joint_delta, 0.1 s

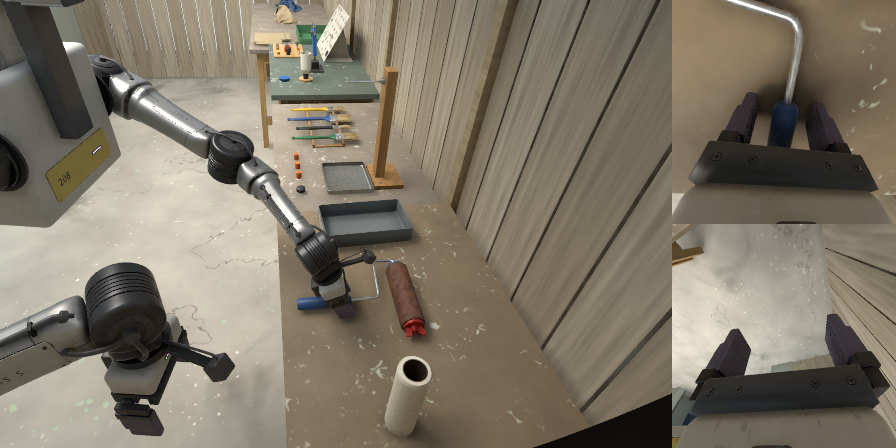R joints 59 78 -54 114 87 -98 34, 422 -444 233, 0 0 -100, 0 -100 0, 94. L joints 71 -14 -97 32 60 -61 66, 671 -87 19, 39 5 -92, 15 -99 1, 62. Torso joints 381. Base. Camera 652 -710 753, -1 78 -62, 100 5 4

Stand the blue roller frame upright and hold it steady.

L500500500500500500500460 B500500500
